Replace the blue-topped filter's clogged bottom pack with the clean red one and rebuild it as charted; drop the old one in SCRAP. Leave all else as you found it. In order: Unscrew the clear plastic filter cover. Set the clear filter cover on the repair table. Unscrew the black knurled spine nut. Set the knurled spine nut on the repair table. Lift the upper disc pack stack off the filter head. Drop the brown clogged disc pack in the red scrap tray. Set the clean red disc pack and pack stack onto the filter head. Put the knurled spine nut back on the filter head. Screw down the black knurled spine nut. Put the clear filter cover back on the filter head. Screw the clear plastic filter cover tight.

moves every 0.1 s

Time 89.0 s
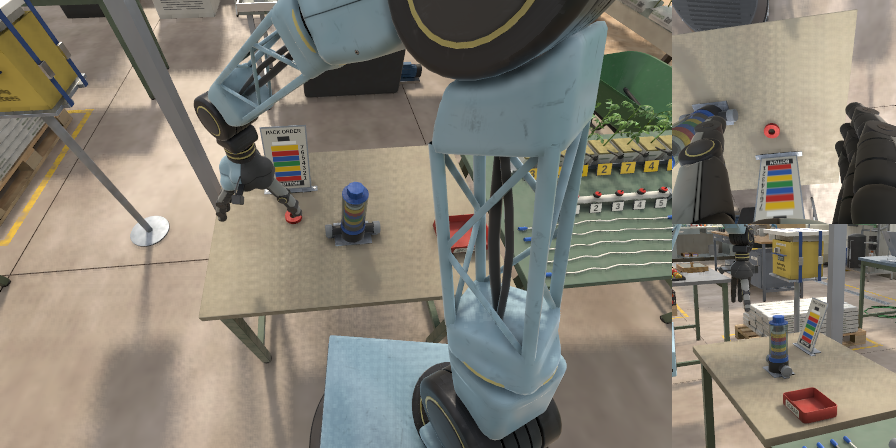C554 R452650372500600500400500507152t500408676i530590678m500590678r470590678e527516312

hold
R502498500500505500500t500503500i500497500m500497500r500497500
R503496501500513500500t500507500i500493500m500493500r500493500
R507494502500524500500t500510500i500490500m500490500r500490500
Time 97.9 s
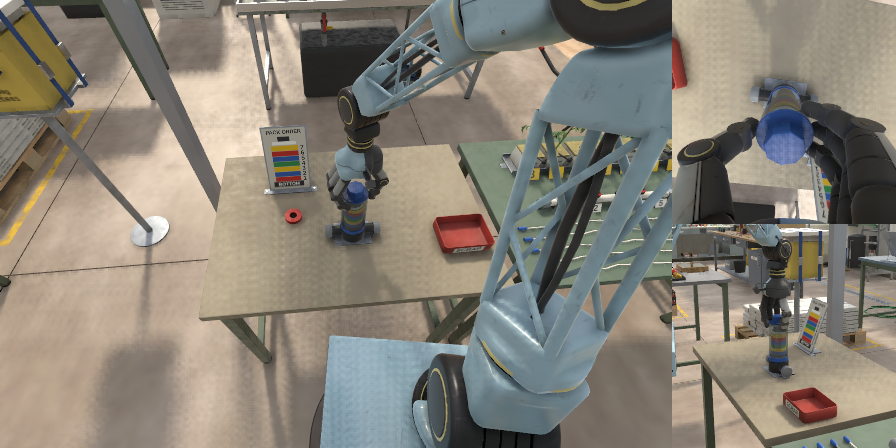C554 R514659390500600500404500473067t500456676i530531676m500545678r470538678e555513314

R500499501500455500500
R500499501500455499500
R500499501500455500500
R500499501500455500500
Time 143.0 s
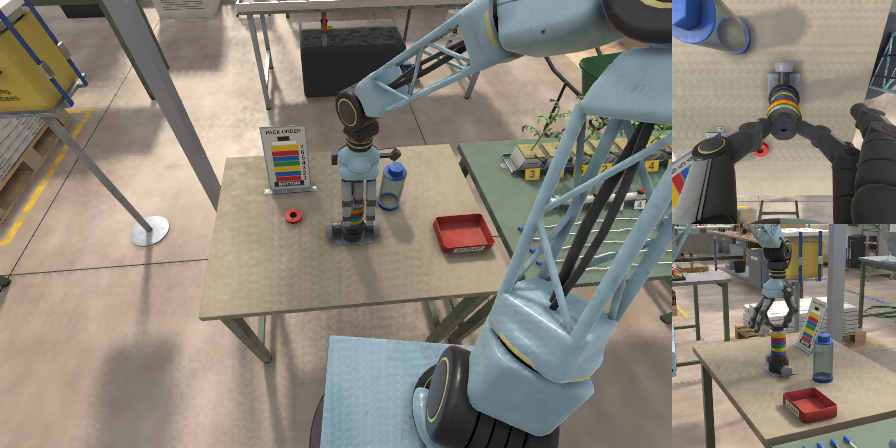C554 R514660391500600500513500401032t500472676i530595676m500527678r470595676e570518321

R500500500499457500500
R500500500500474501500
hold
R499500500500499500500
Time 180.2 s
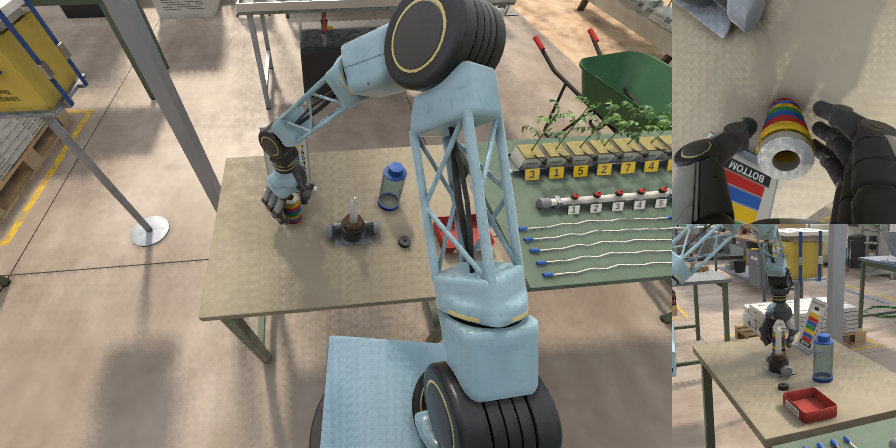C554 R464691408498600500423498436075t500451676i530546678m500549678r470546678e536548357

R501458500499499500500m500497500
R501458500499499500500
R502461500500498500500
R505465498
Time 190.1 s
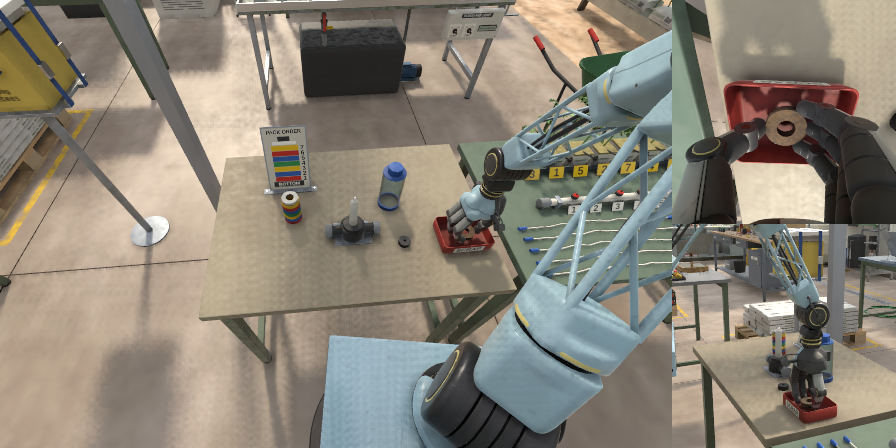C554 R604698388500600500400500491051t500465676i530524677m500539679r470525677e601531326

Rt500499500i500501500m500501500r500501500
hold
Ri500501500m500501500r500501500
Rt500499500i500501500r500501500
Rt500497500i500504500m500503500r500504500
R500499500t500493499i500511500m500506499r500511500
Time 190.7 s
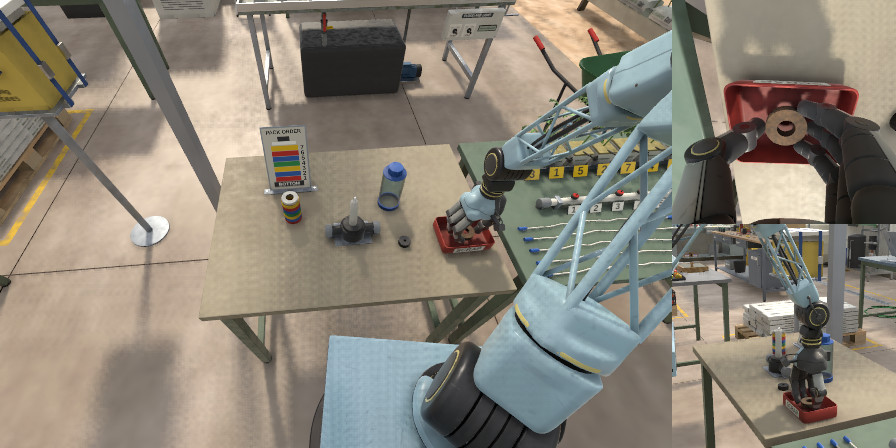C554 R604698388500600500400500491056t500462676i530526677m500541679r470527677e601531326

R500491500t500490499i500520500m500509499r500519500
R500480500500499500500t500489500i500518501m500509500r500517501
R498466500500498500500t500493501i500511501m500505500
R495455501500498500500
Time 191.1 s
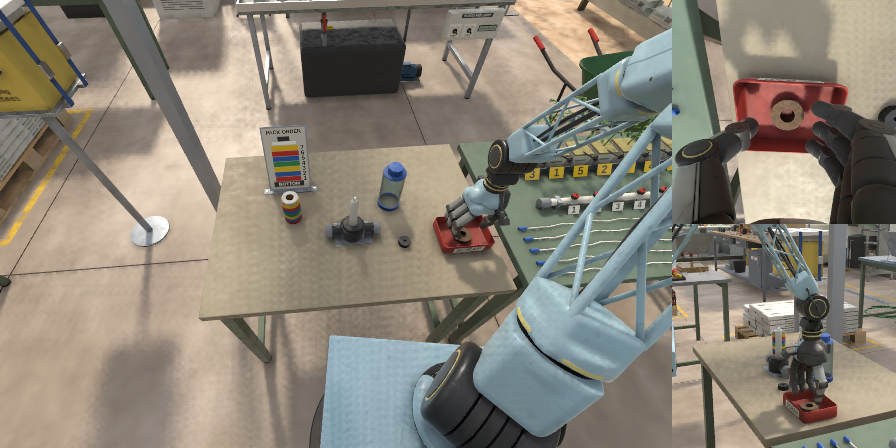C554 R604689388500600500401500489075t500452676i530545678m500551678r470545678e599526320

R488450502500497500500t500499500m500499500
R480451503500495500500m500498500
R471455504499495500500m500497500
R463460506499494501500m500497500
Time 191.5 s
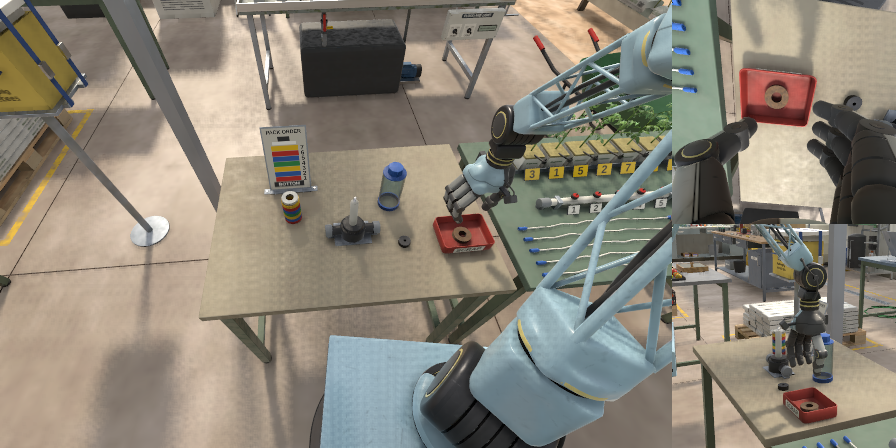C554 R596668389501600500401501483075t500451676i530546678m500549678r470546678e590517308

R456467507499494501500m500497500
R452473506499494501500
R450479507500494501500
R449483507500494501500
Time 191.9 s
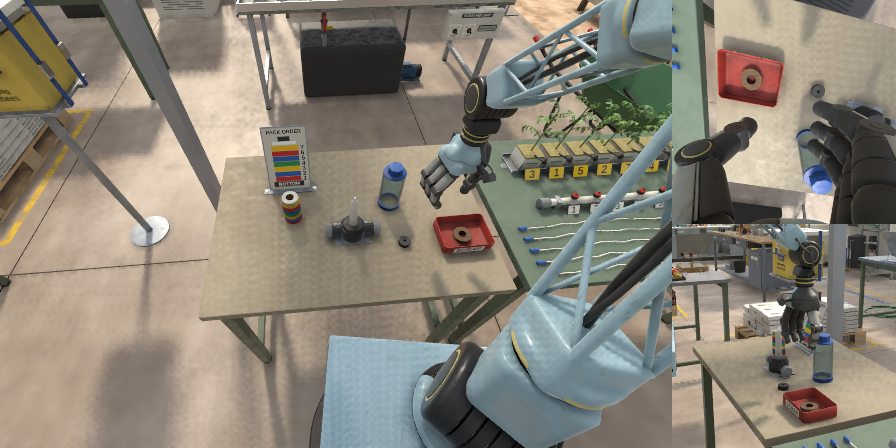C554 R575655392500600500403500474072t500451676i530546678m500547678r470546678e580512304

R447487507499494501500
R446490508499494500500
R446493508500494500500
R446495508500494501500
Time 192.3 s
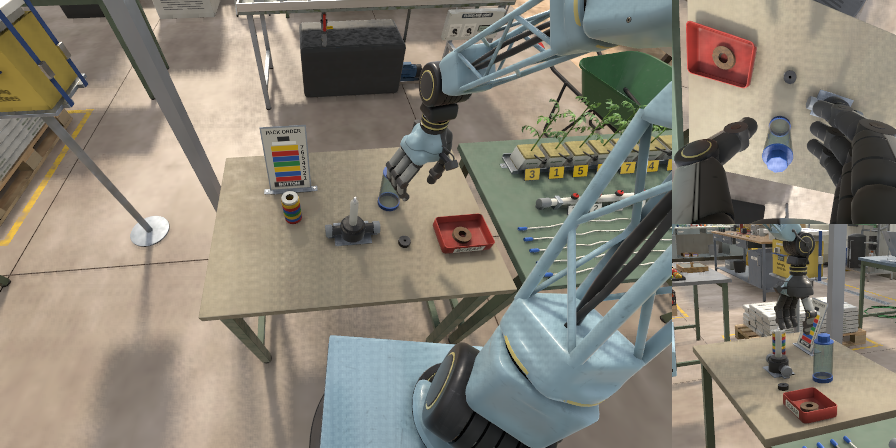C554 R552651395500600499406500465072t500451676i530546678m500547678r470546678e573512306

R446497507500493501500
R446500508500493501500e493507518
R445502508500494501500e493509521
R446503508500494501500
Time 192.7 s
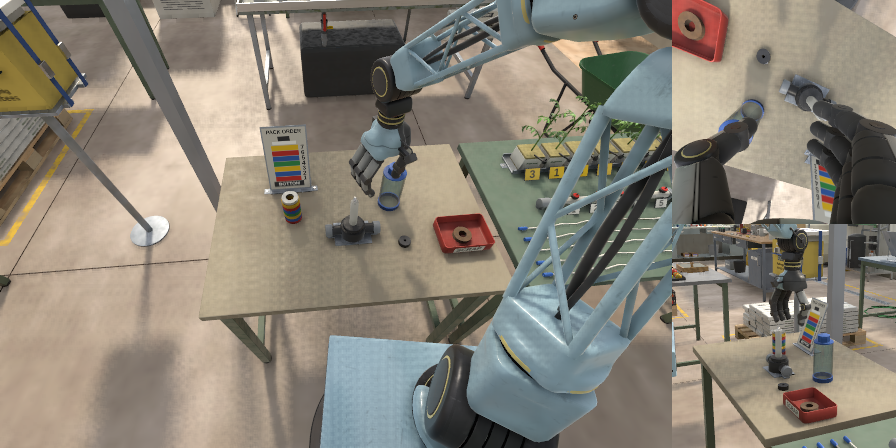C554 R528650399500600499410499456072t500451676i530546678m500547678r470546678e569514314

R445504507500494501500
R445506507500494501500
R446508507500494501500
R447510507500494501500
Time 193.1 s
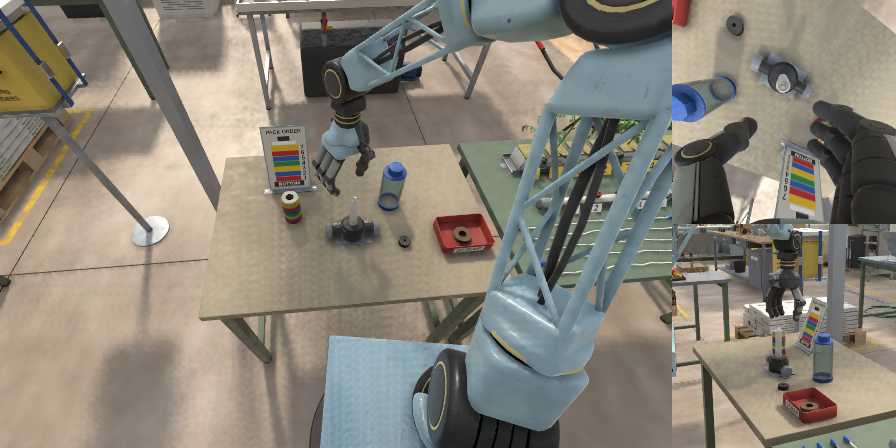C554 R504653402499600498414499448072t500451676i530546678m500547678r470546678e562520326

R447511507501494501500
R447513508501494501500
R448516507500494501500
R451519507500495501500
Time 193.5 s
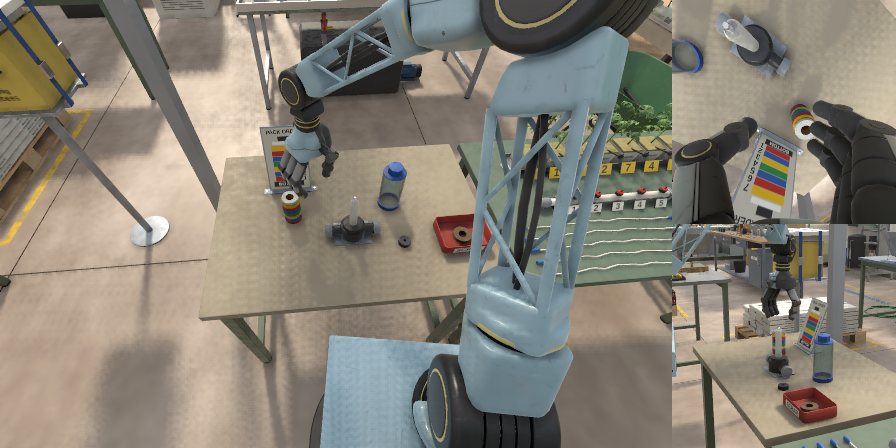C554 R480658405499600498420498441072t500451676i530546678m500547678r470546678e552528339

R457521506501496501500
R465522504501497501500
R479519502
R491514501501499500500
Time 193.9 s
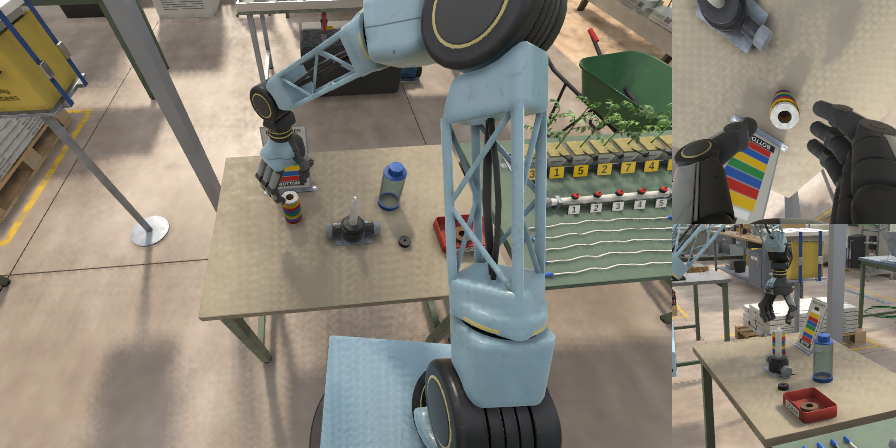C554 R465668407499600498422498437072t500451676i530546678m500547678r470547678e543536348

R497507500
hold
hold
hold
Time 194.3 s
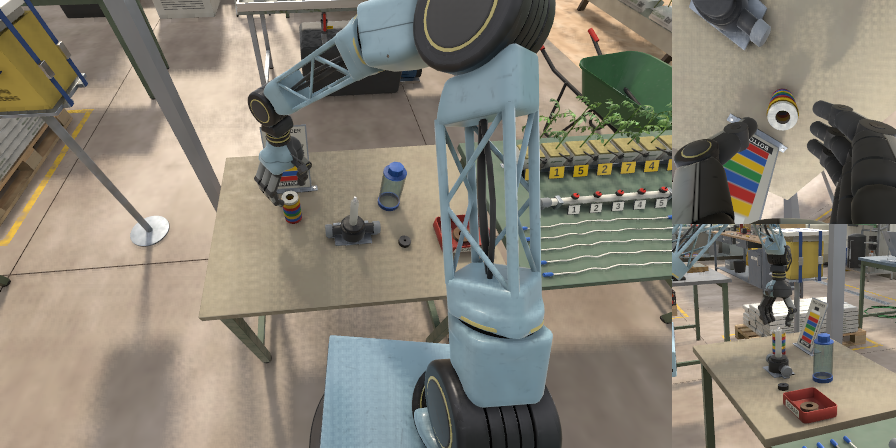C554 R464669407499600499423498437072t500451676i530546678m500547678r470547678e542537349

hold
R499507500
R498516501
R498527501
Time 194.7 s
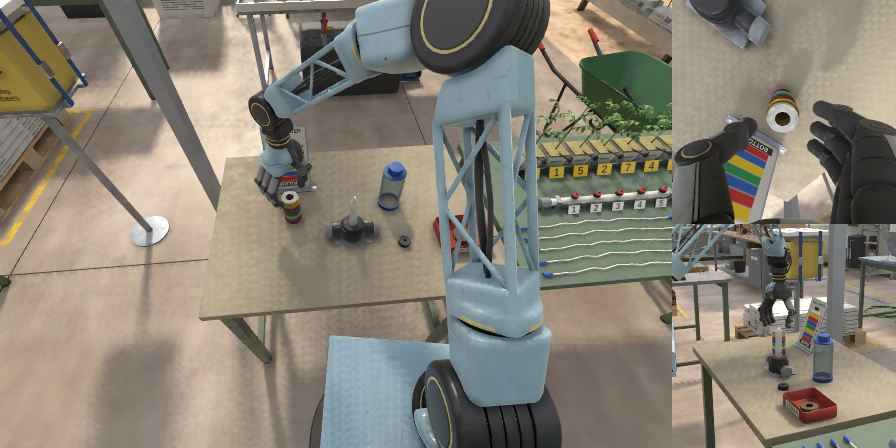C554 R464673407499600499423498437072t500451676i530546678m500547678r470547678e541539350

R499534500
R500538499
R501539499500500501500
R501538499
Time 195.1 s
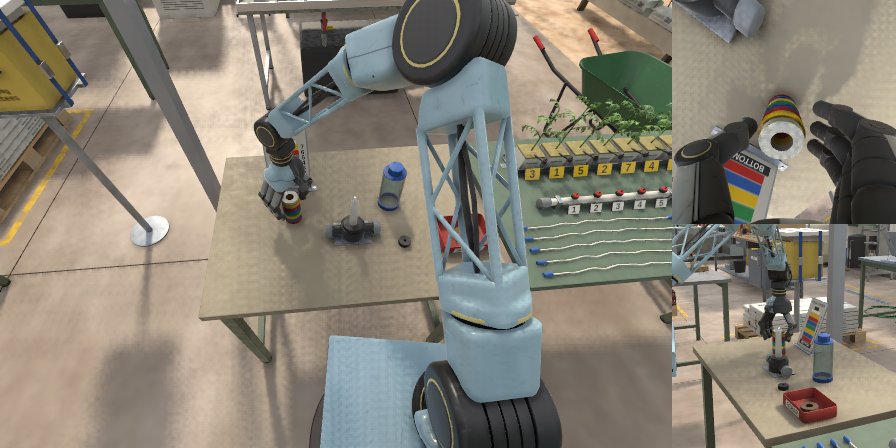C554 R463689407499600498423498437072t500451676i530546678m500547678r470547678e537547357

R500534500
R499526500
R500519500
R501511500
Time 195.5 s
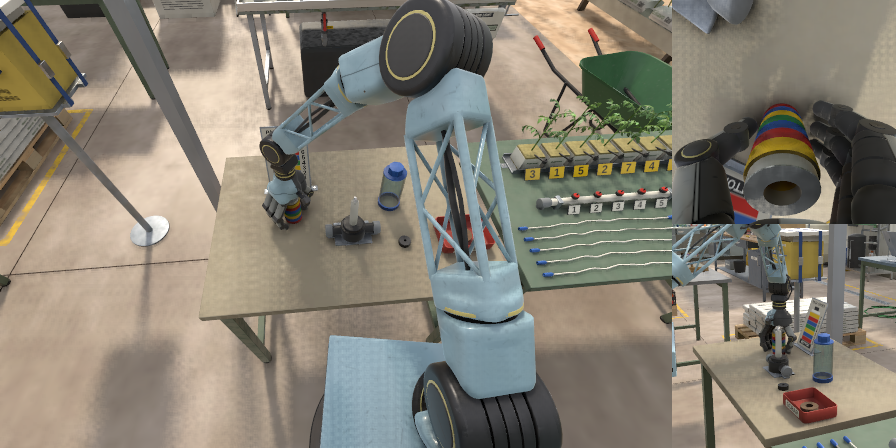C554 R463701407498600498422497437072t500451676i530546678m500547678r470547678e534553361

R500507499
hold
R500504500
hold
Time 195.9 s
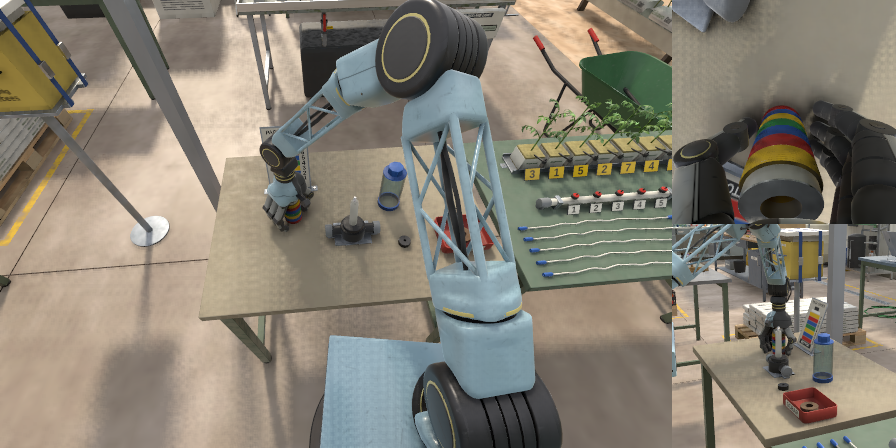C554 R463702408499600499422498437073t500451676i530546678m500547678r470547678e533553362

hold
Rt500504500i500496500m500496500r500496500
Rt500507500i500493500m500493500r500493500
Rt500510500i500490500m500489500r500490500
Rt500512500i500488500m500488500r500488500
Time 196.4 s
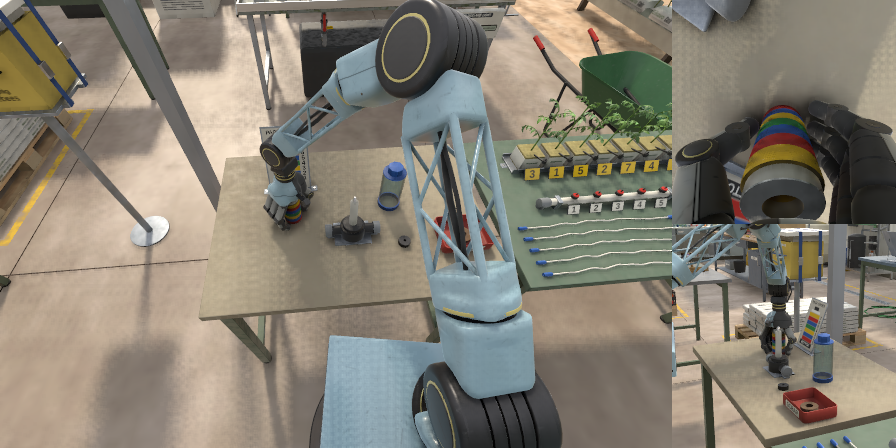C554 R463702408499600499422498437062t500455676i530539678m500540678r470539678e533553362

Rt500512500i500488500m500488500r500488500
Rt500512500i500488500m500488500r500488500
Rt500499500i500488500m500500499r500488500
Rt500503499i500499499m500497499r500500499
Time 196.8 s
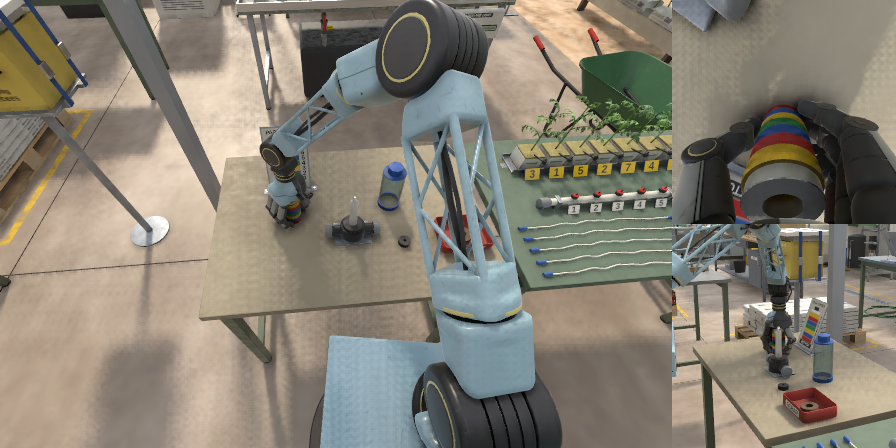C554 R463702408499600499422498437055t500459676i530525678m500536679r470525678e533553362

Rt500509498i500500499m500494498r500500499
Rt500515497i500499498m500490498r500499498
Rt500517496i500496498m500489498r500496498
R500504499499499501500t500516497i500495499m500488498r500496499
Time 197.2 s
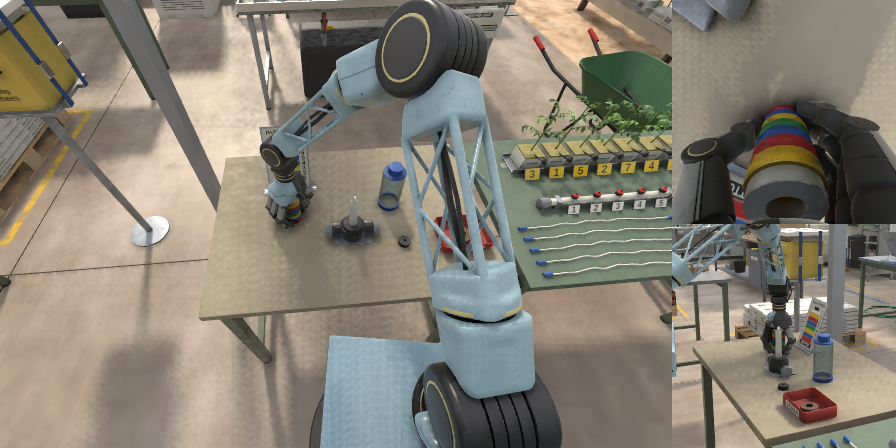C554 R463702408498600499423498437052t500461675i530524676m500537678r470524676e533553362

R500500499m500487498r500497500
R500495498m500486498
R500485499t500514497m500484497r500497500
R501473500
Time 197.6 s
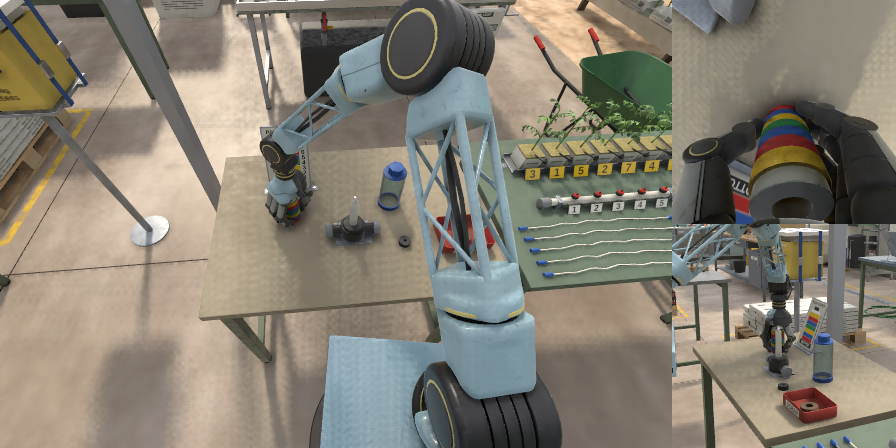C554 R464698407498600498423497436052t500463675i530524677m500538679r470524677e535552361

R503466500
R505465499
R505467499
R505472498
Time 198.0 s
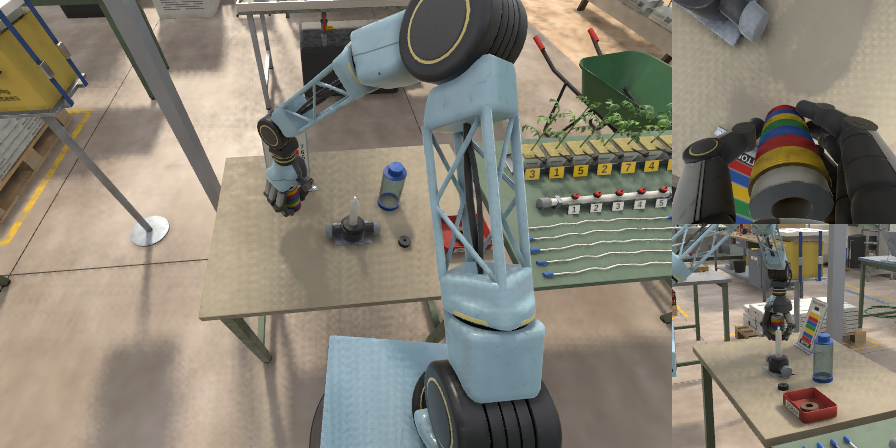C554 R465684407498600499423497436052t500463675i530524677m500538679r470524677e539544355

R505478499
R503485499
R501491499
R501496500
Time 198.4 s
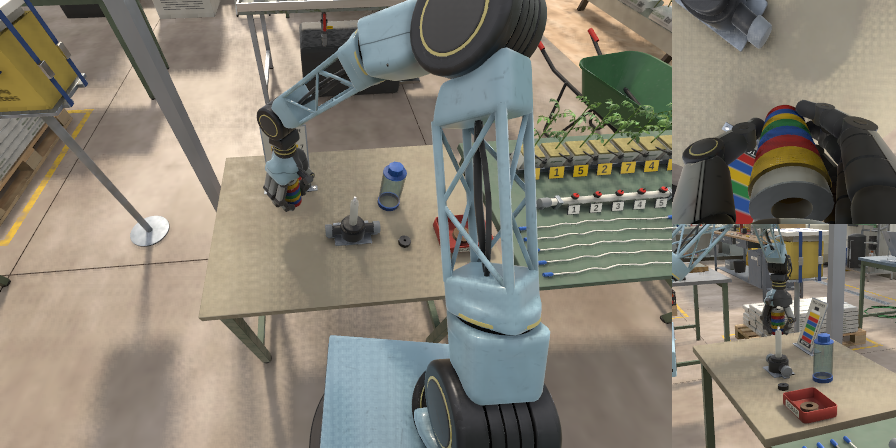C554 R466678406498600498423497436052t500463675i530524677m500538679r470524677e542540351

R501499500
hold
hold
R505495498
R512489497
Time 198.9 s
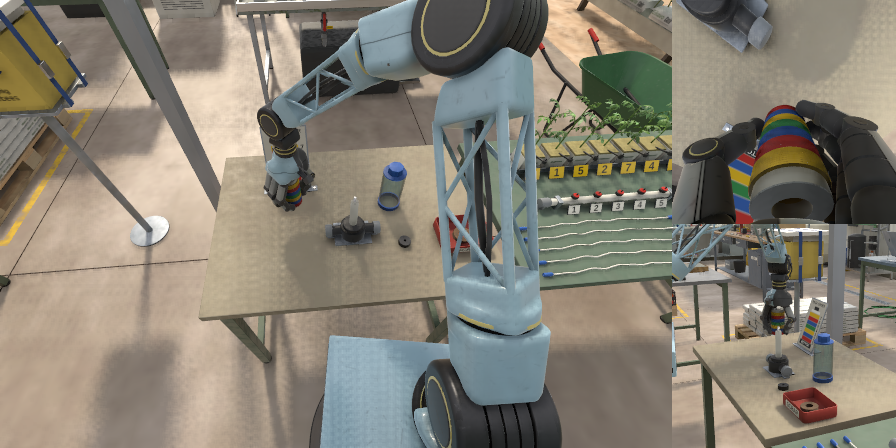C554 R467678406498600498423497436052t500463675i530524677m500538679r470524677e543539351

R521480494500499500500e518486488
R528474491500498500500
R536469488500498500500
R540466487499498500500i500497499r500496498
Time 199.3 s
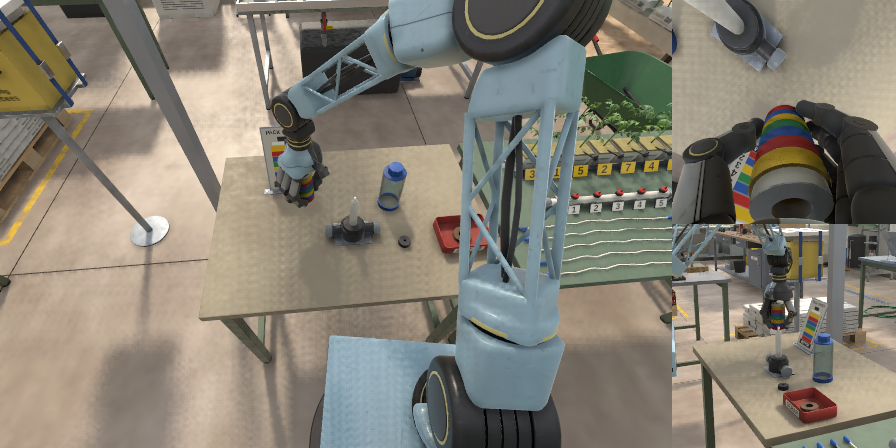C554 R479668402498600499425498434052t500463675i530524677m500538679r470524677e552531342

R542466487499497500500
R542468488
R542470487499498499500
R542474487499497499500
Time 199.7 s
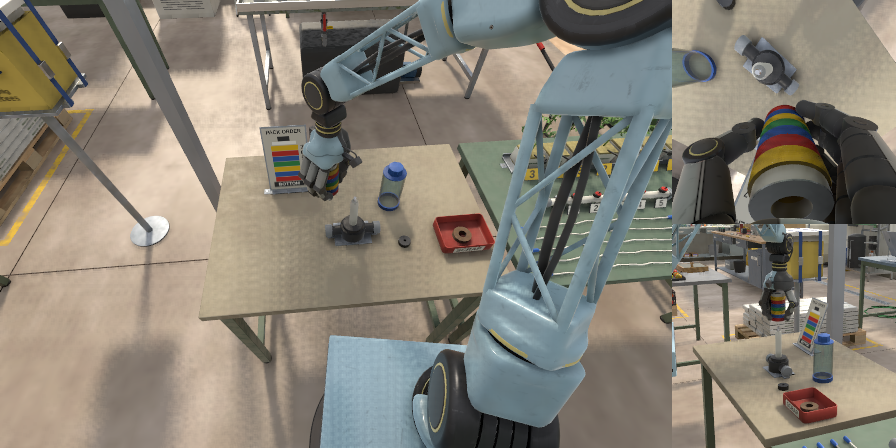C554 R497654397498600499427498432052t500463675i530524677m500538679r470523676e563520326

R537481489
R532488490499498500500
R524499493499498500500
R517507495500498500500
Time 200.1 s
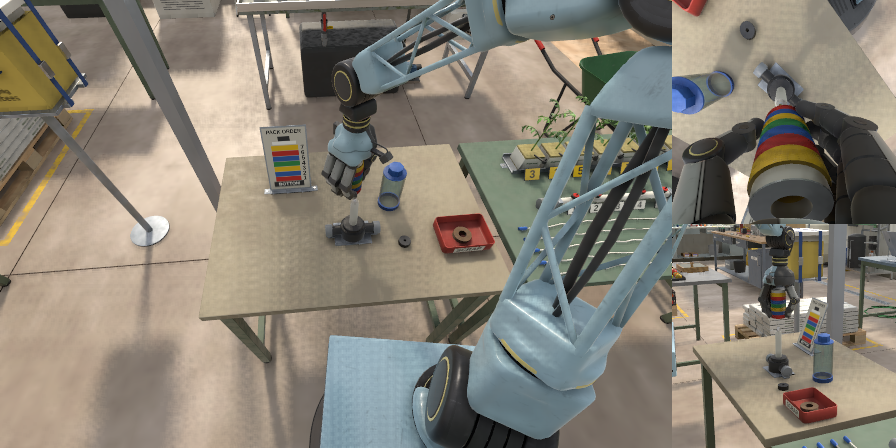C554 R511649392498600498429497429052t500463675i530524677m500538679r470523676e568515316

R508511498
R503510499
R501507499
R500502500500500499500
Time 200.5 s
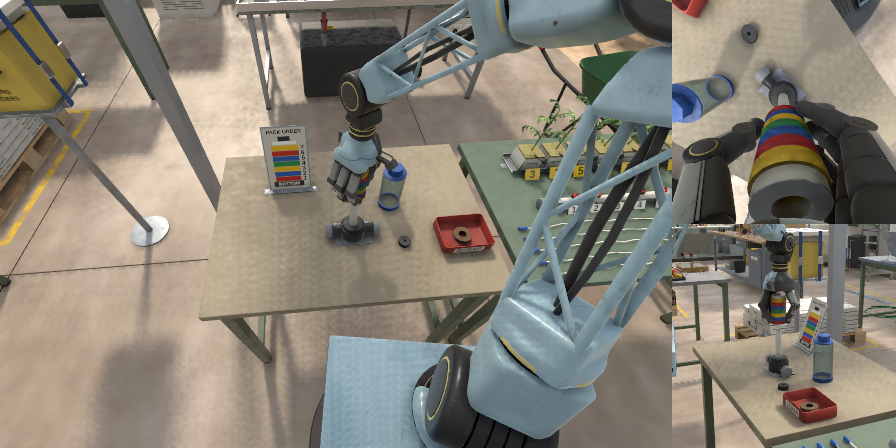C554 R514653391498600498430497428052t500463675i530524677m500538679r470523676e569516316

hold
hold
R501505500
R501511499
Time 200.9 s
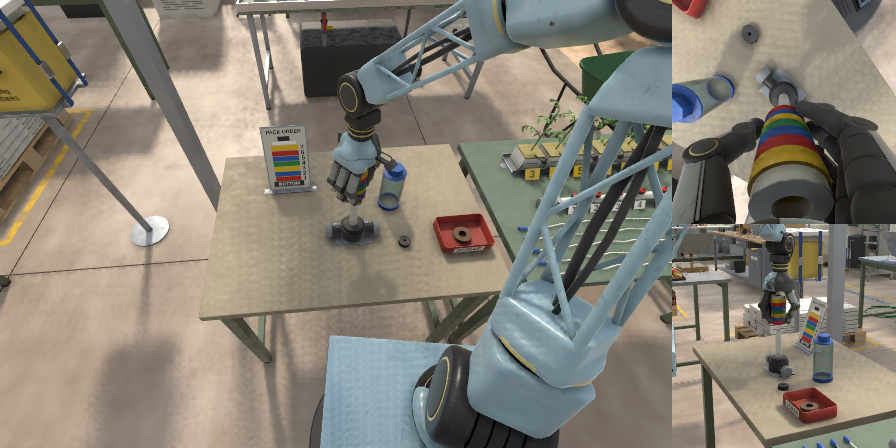C554 R514654392499600498430498428052t500463675i530524677m500538679r470523676e569516318

R500518500
R499521500
R500523500
R501523499
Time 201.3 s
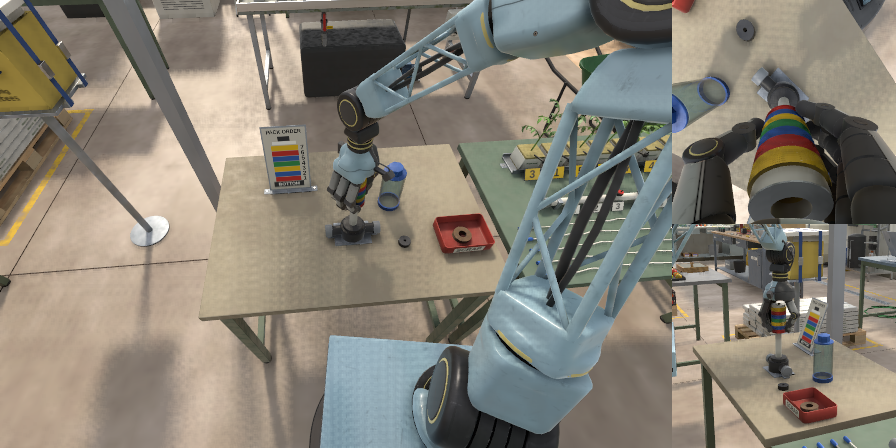C554 R514663392499600498430498428052t500463675i530524677m500538679r470523676e569519323

R500523499
R500522500
R500522500
R500523500t500512498m500483496
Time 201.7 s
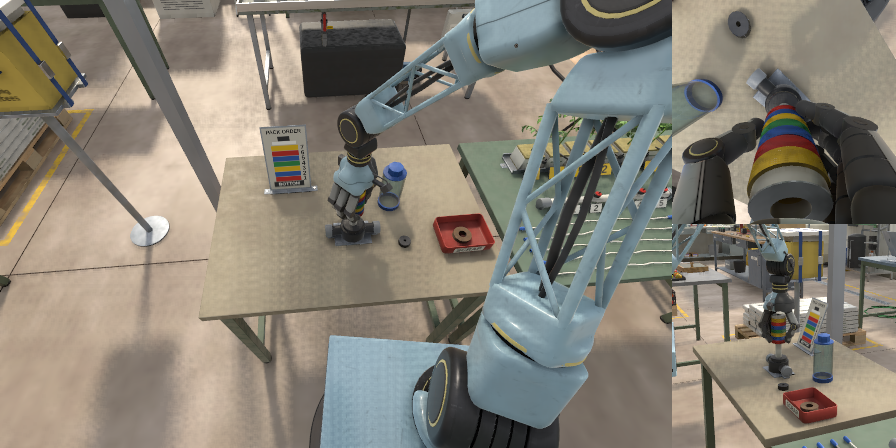C554 R514674392499600498430498429052t500463675i530524677m500538679r470523676e568523330

R500523499
R500522500
R500519499
R500515500
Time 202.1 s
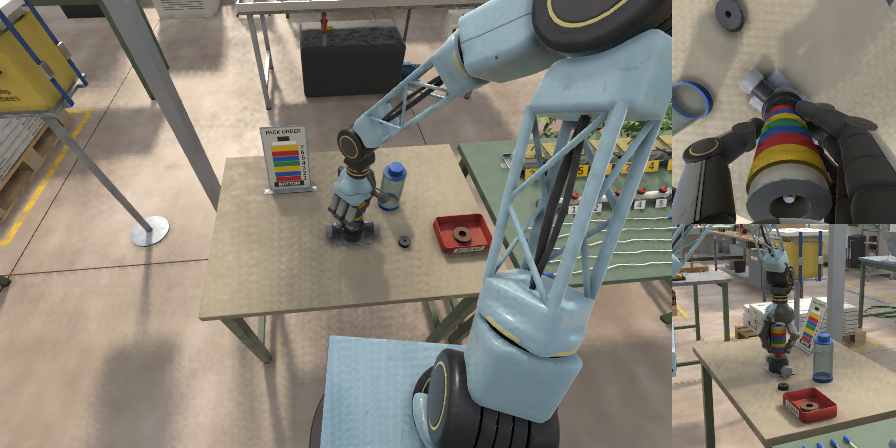C554 R514684391499600498430498429052t500462676i530523677m500538679r470523676e567528337

R500511500
R500507500
R500503500
hold
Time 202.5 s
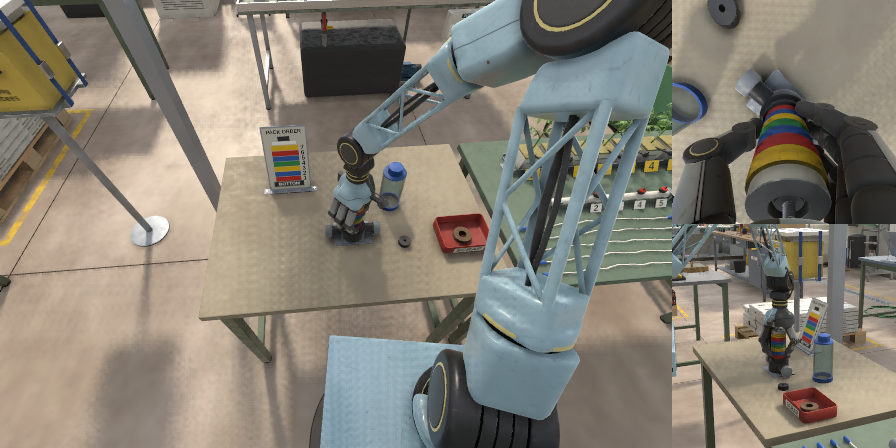C554 R514687392499600498430498429052t500462676i530523677m500538679r470523676e566529339

hold
Rt500510499i500503501m500487498r500503501
Rt500498504i500520507m500503503r500522506
Rt500470506i500558504m500522504r500561504
Rt500452502i500586487m500545501r500586487
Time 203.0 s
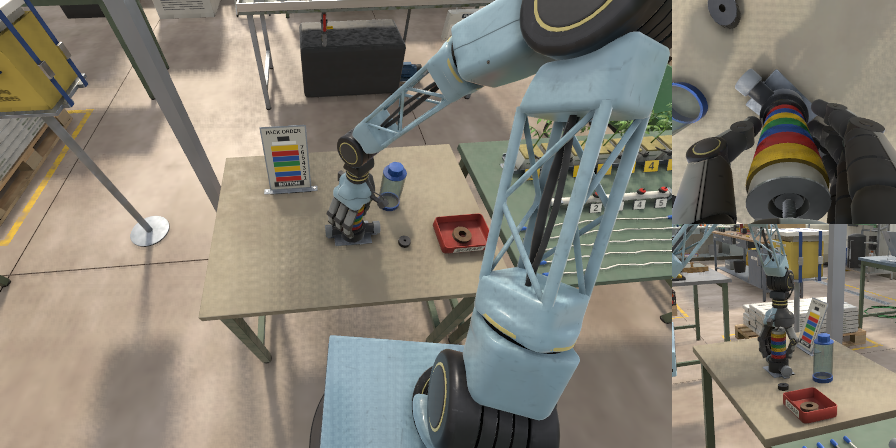C554 R514687392499600498430498429077t500449681i530560684m500550683r470561684e566529339

Rt500451497i500570481m500547497r500569481
Rr500538483
Rt500486495i500516489r500517489
Rt500492496i500513490m500504498r500511492
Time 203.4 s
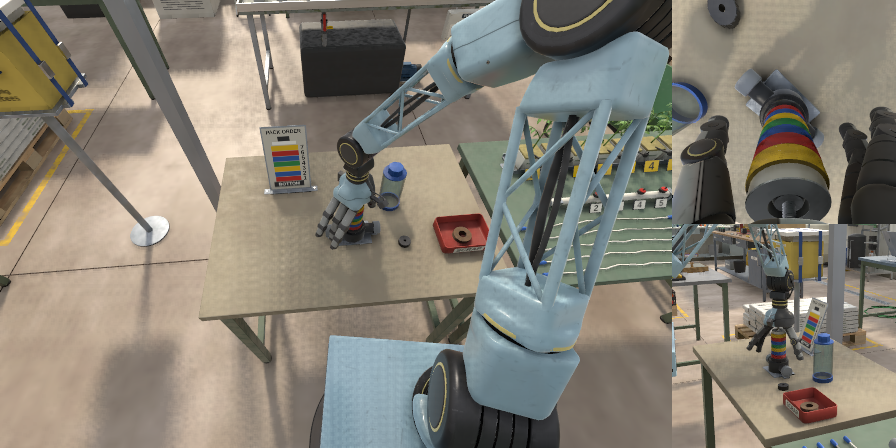C554 R514687392499600498430498429152t500411677i530616664m500590679r470617663e566529339

Rt500496498i500510491r500509493
R500496500500499500500t500501499m500497499
R500488500500498501500t500506500m500494500
R501476500500497501500t500510500m500491500
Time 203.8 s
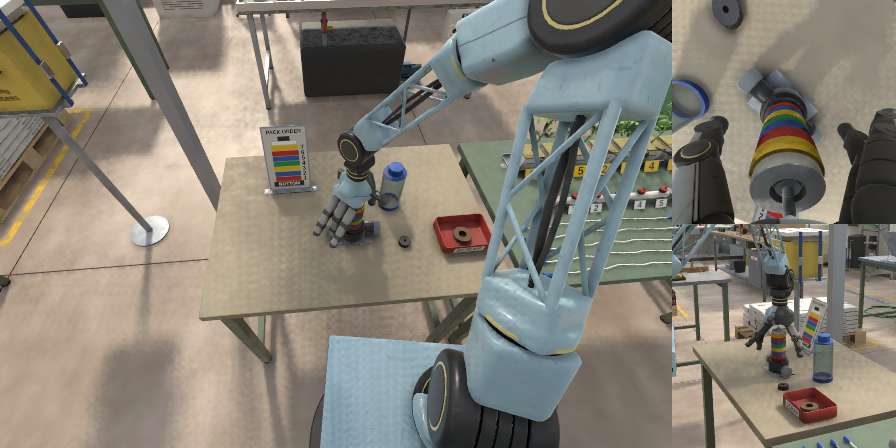C554 R514684391498600498432497427149t500412676i530620661m500585678r470625657e567528338

R501465500500494500500t500510500m500490500
R500459499500492500500t500510500m500490500
R500458500500491500500t500508500m500490500
R501458500500490500500t500507500m500489500
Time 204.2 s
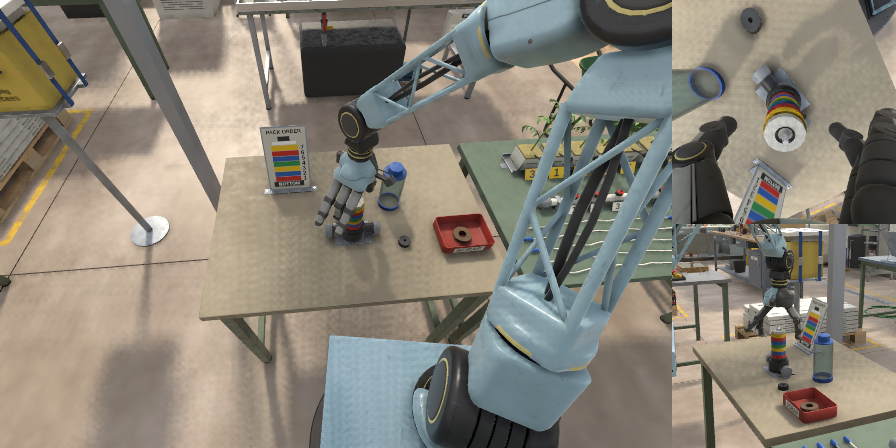C554 R514666391498600499441498419125t500424677i530619662m500572678r470624657e570521327

R500460500500489500500t500506499m500489499
R502465499500489500500t500506499m500489500
R508473498500489500500t500507499m500489500
R519484496500489500500t500508499m500489500
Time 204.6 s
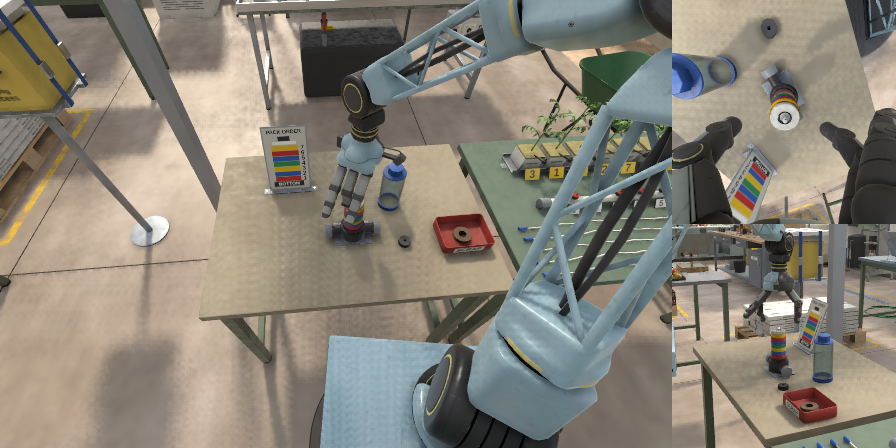C554 R516652391499600499456499410104t500431676i530619662m500559678r470624657e573516316

R533494493500489500500t500508500m500488500
R543504491500489500500t500509500m500488500
R547513490500490500500t500509500m500488500
R546522489500490499500t500509500m500488500
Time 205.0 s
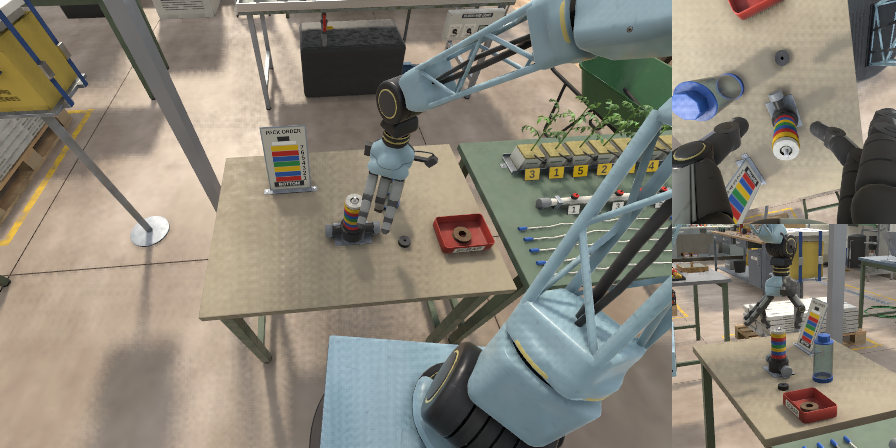C554 R535655387499600500471499404081t500440676i530619662m500545678r470624657e579514309

R542528490500489499500t500509500m500489500e524506501
R537534491500489500500t500509500m500495500
R533540493500489500500t500510500m500496500
R526543494500490499500t500511500
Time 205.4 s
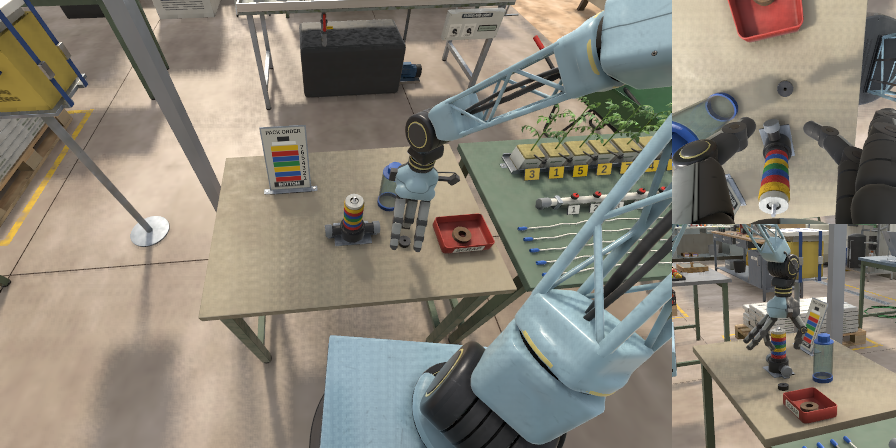C554 R551671383499600499488499401063t500451676i530619662m500537678r470624657e590519312

R518543495500492499500t500512500
R511537497501494499500t500501500m500497500
R505528498501496499500t500505499i500503497m500490498r500498501
R502519499t500502500i500505495m500499500r500500499
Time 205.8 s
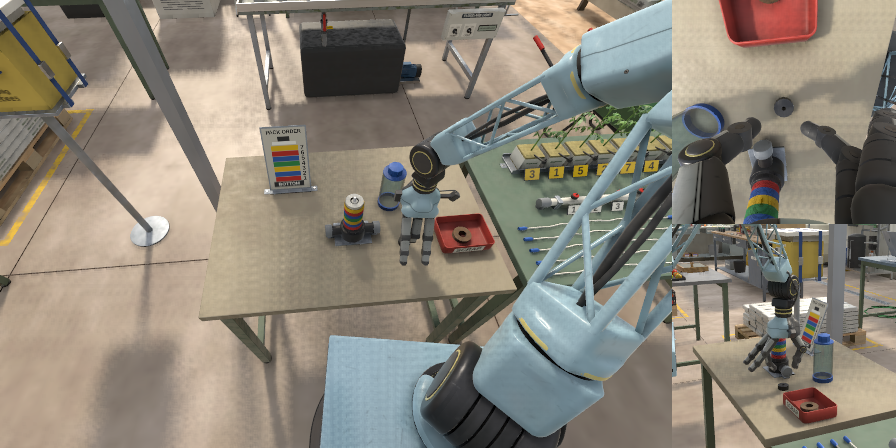C554 R555686382499600500496500400050t500457676i530618662m500531677r470623659e595526322

R501512500500499500500t500505500i500506495m500502500r500501499
R500506500t500501500m500503500
R500503500t500503500i500505496m500503500
Ri500503497
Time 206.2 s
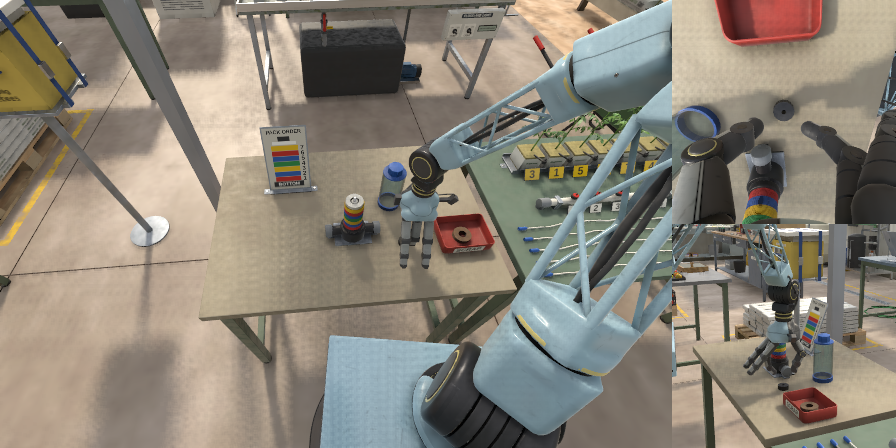C554 R555689382499600500497500400051t500460676i530624658m500534678r470625657e596528325

R500500500i500501499
hold
hold
R500507500
R501514500500501499500
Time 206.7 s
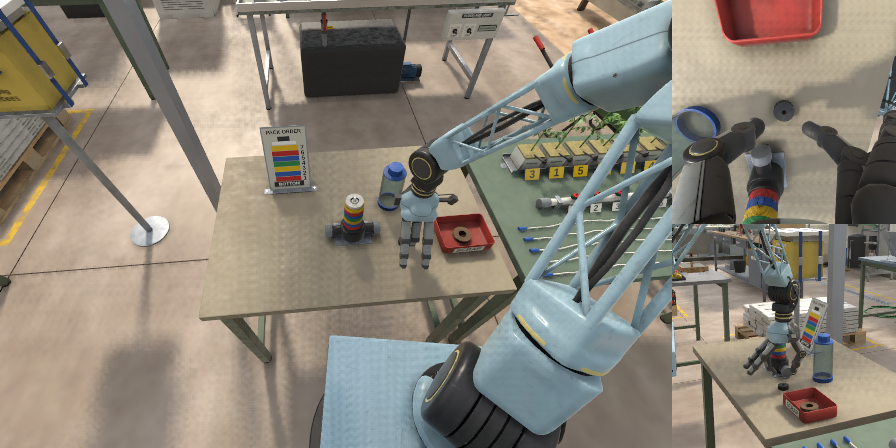C554 R555690382499600500497500400050t500462676i530625657m500535678r470625657e596528326

R501522500
R500525500
R501522500
R501515500
